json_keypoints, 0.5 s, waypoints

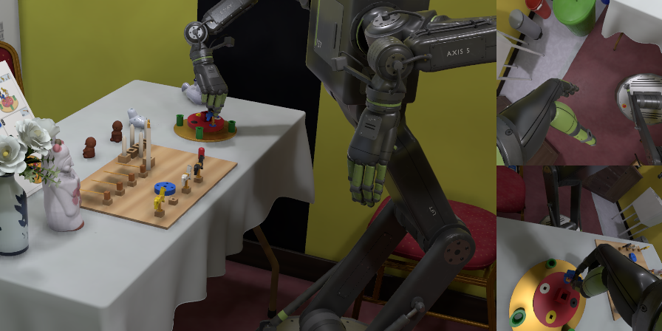R 243 -464 814, 2 -11 -99, -33 94 -11, 4, tips 15 30 124, 17 52 125, 6 45 63, -10 43 56, -22 42 51. L 140 430 1030, -47 -32 -83, -68 -47 56, 96, tips 15 12 123, 21 -106 124, 4 -106 125, -13 -107 122, -28 -104 102. Base. Camera 721 1685 1635, -24 -88 -41, -97 24 6
{"right": {"points": [240.3, -451.2, 933.7, 247.1, -475.4, 815.8, 239.3, -453.3, 813.2], "thumb": [15.1, 29.8, 124.1], "index": [16.6, 51.7, 125.1], "middle": [6.1, 44.9, 63.3], "ring": [-10.1, 43.0, 55.8], "little": [-22.0, 42.2, 50.6]}, "left": {"points": [196.0, 467.8, 1128.7, 100.9, 402.2, 1062.3, 179.5, 456.9, 996.9], "thumb": [15.1, 12.0, 123.1], "index": [21.1, -105.7, 124.2], "middle": [4.0, -106.2, 125.3], "ring": [-12.5, -106.9, 121.5], "little": [-28.1, -104.4, 102.2]}, "base": [0.0, 0.0, 0.000]}

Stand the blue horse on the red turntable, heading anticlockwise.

{"right": {"points": [241.1, -451.4, 929.5, 247.2, -473.8, 811.4, 240.6, -455.1, 809.2], "thumb": [19.1, 58.9, 112.0], "index": [22.7, 23.3, 109.0], "middle": [6.1, 43.8, 64.5], "ring": [-10.0, 43.0, 56.8], "little": [-21.1, 40.8, 51.6]}, "left": {"points": [196.1, 467.7, 1128.7, 100.9, 402.0, 1062.5, 179.4, 456.6, 996.9]}, "base": [0.1, 0.1, 0.000]}
